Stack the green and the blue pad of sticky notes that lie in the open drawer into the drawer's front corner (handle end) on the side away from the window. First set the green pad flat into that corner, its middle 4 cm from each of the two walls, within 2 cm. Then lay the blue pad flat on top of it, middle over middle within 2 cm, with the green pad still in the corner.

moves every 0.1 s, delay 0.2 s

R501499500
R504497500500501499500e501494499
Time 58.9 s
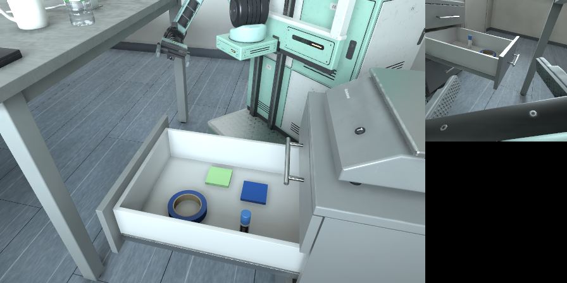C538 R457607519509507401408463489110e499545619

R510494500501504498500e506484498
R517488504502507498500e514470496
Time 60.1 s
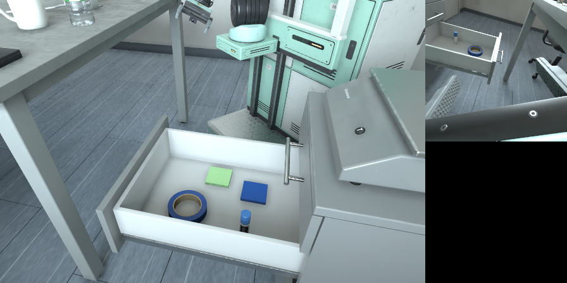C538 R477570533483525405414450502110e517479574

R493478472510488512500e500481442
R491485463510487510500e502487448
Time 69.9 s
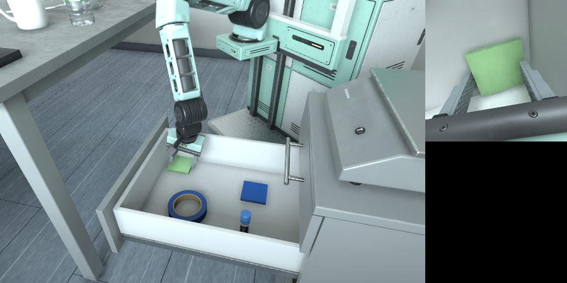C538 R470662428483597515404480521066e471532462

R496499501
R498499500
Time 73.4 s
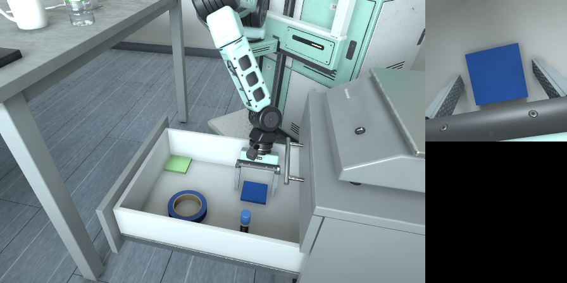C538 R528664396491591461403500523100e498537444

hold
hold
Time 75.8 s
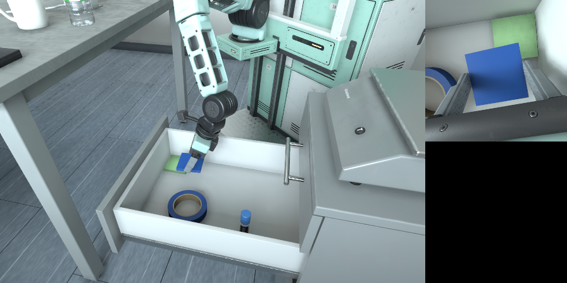C538 R474652419460591509521500598075e479528458

R492509503
R497505502
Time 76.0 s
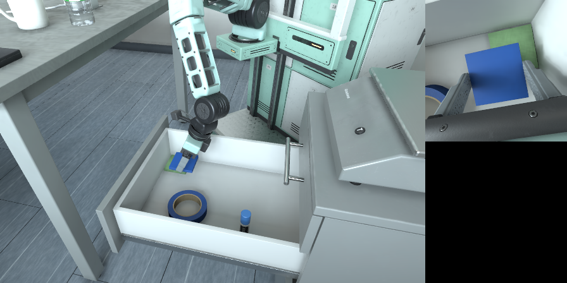C538 R470654420460591510524500597075e477530459

hold
hold
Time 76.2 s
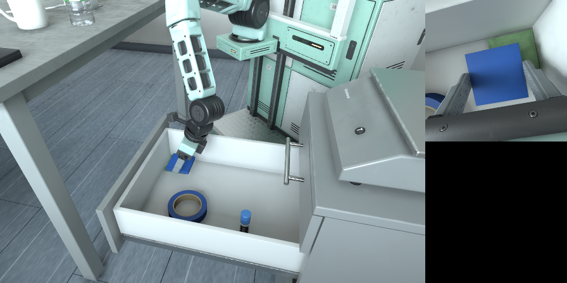C538 R469656420461591510524500597075e476531459

hold
R496502503
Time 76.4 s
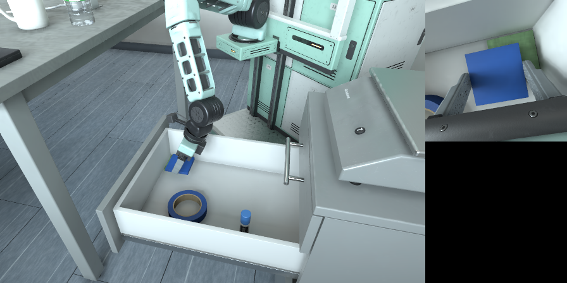C538 R469656420461591510524500597075e476531459

R492505506
R491508507
R493509506
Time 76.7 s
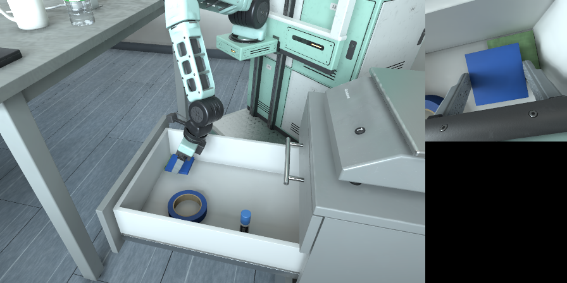C538 R467657421461591510524500597075e475531459

R495509504
R498507502500500500510
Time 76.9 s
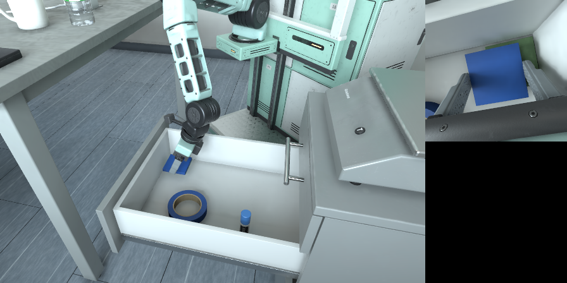C538 R466659423461591510524500597075e474533459

R500503501500500500508
hold
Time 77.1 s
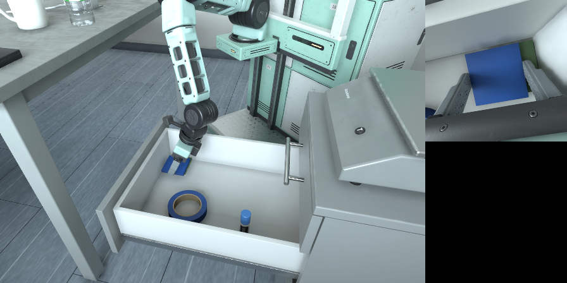C538 R465661423461591510524500597075e473534459

hold
hold
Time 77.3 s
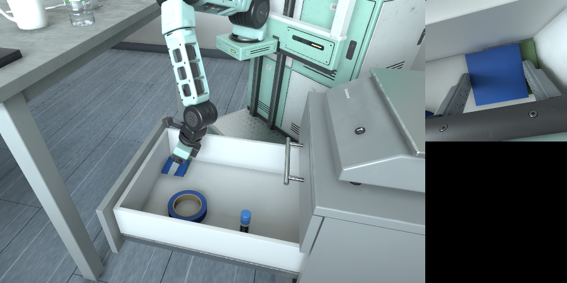C538 R465661424461591510524500597085e474534459

hold
hold
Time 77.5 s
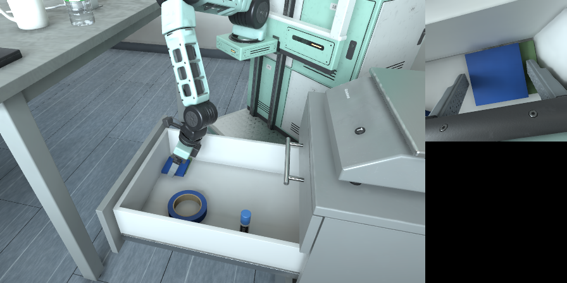C538 R465661424461591510524500597083e474534459

R501497500504502499500
R502495500509504498500
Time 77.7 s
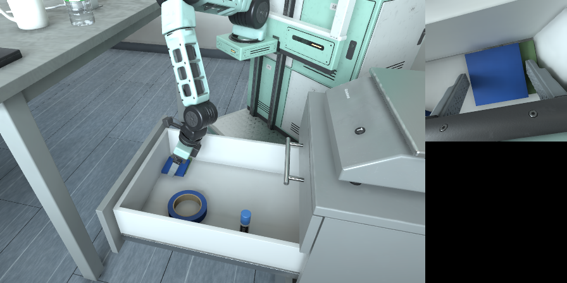C538 R465661424461591510524499597083e474534459

R502494500512506498500
R503494501512506497483
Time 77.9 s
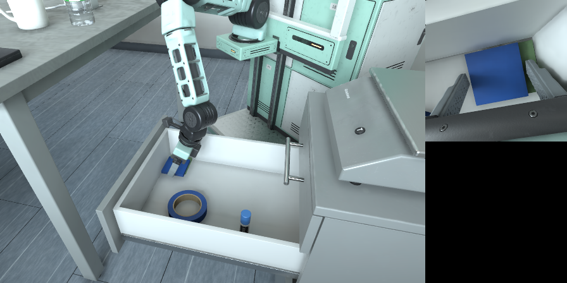C538 R465660424462591517526493596083e473535459

R503496502508504498500
R501499503
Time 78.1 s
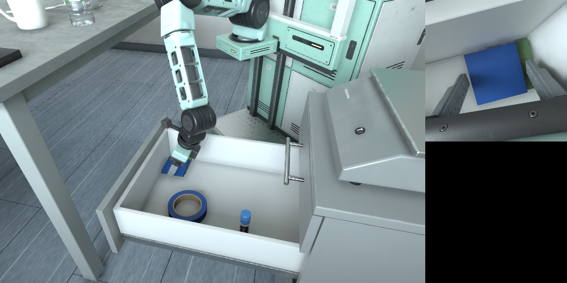C538 R465659424466590528531482593083e473538458

R501500506
R502499509
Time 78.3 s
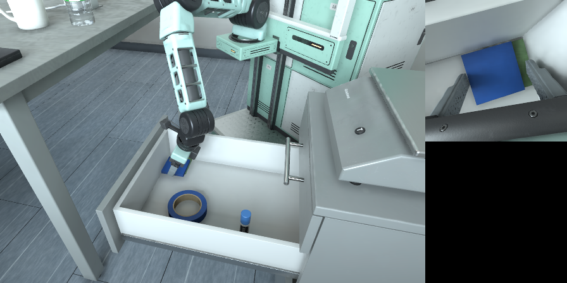C538 R466659424466590529532481593078e473539457

R502499507
R501499505
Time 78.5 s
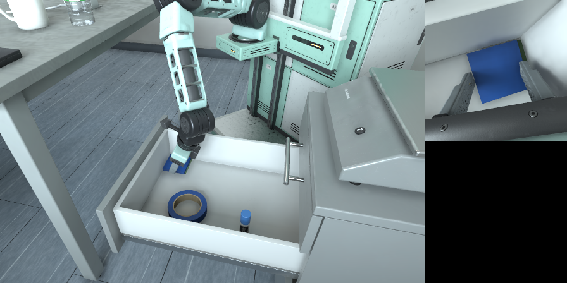C538 R466659426466589529531481593066e473538458

hold
hold
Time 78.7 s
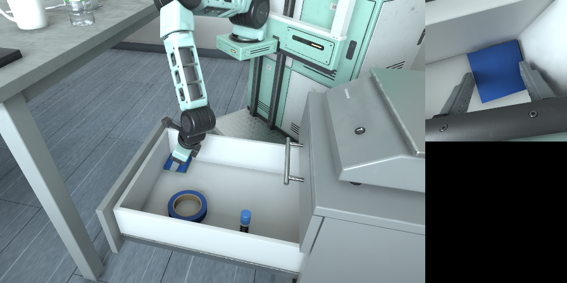C538 R466659427466590529532482593066e473537458

hold
R500492498
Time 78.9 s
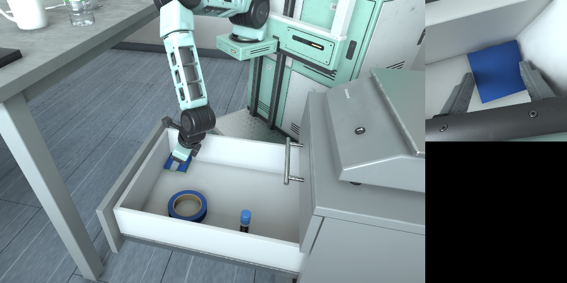C538 R466659427466590529531482593066e473537458

R500484495500499500500
R501474491497498501500
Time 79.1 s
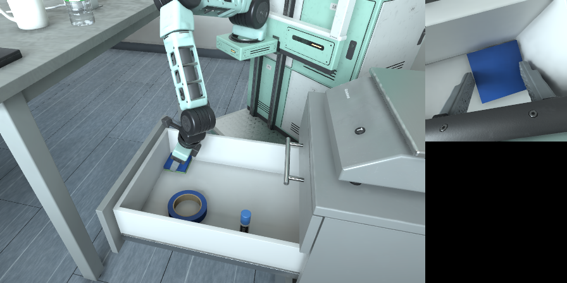C538 R466658427466589529531481593066e473537458

R501466488495498501533
R502459485493497502500
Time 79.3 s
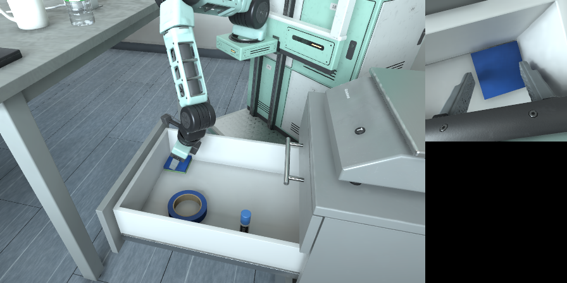C538 R466653425465590527530483594066e474533460

R504456485491496502540
R505457486492496502540
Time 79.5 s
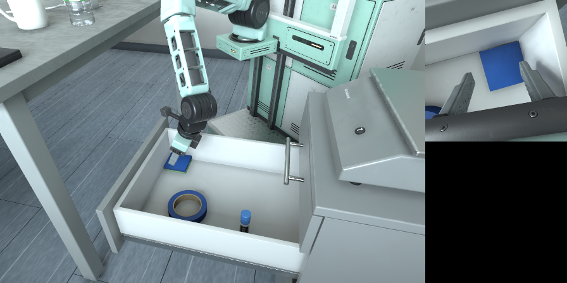C538 R467645422464591522528488595066e475526462

R504462489493497502526
R504468492495498501500
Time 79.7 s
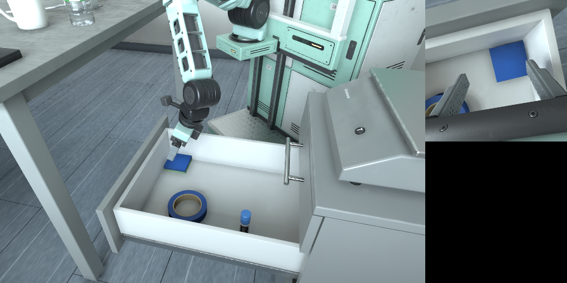C538 R468633418462591513525496597110e477518465

R503473495
R502480497499500500500
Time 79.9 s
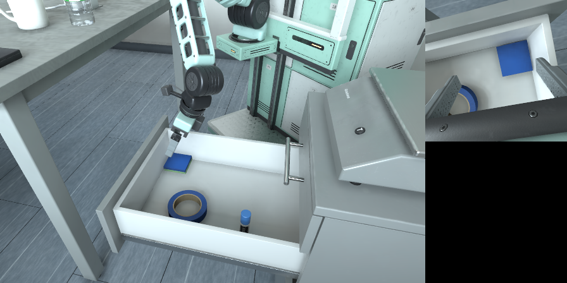C538 R468628417461591510524499597109e479512468

R500487499
R500494500
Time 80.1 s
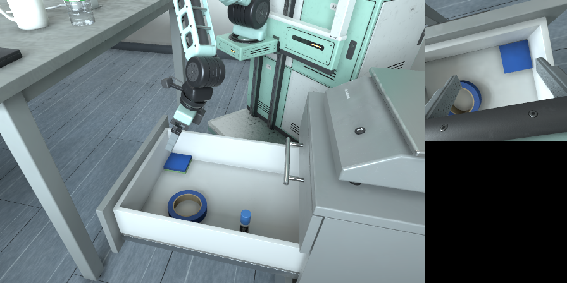C538 R469623416461592509524500597109e479510470

hold
hold
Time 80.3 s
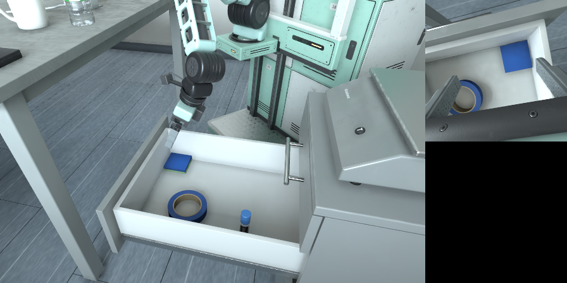C538 R469622416461592510524500597109e480509470

hold
hold
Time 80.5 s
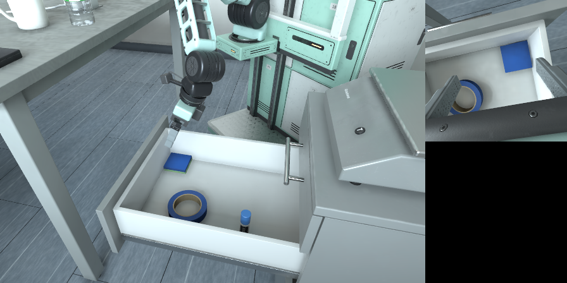C538 R469622416461592510524500597109e480509470

hold
hold
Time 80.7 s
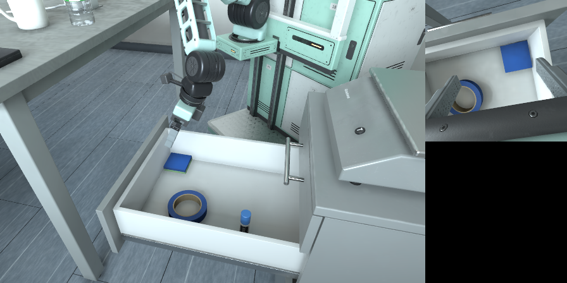C538 R469622416461592510524500597109e480509470

hold
hold
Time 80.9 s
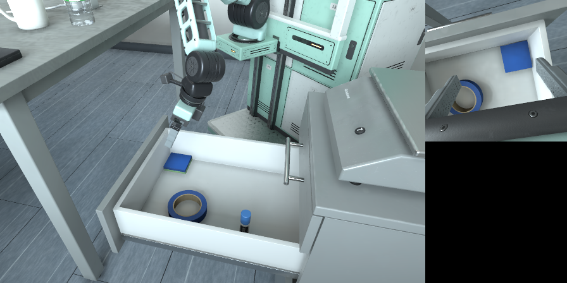C538 R469622416461592510524500597109e480509470

hold
hold
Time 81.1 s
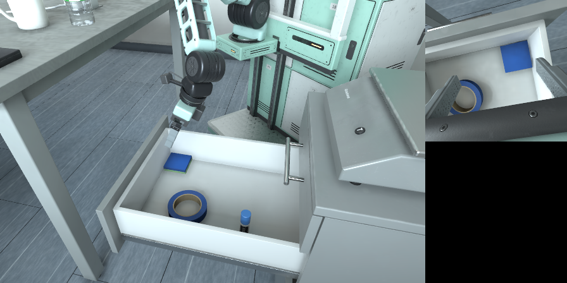C538 R469622416461592510524500597109e480509470

done
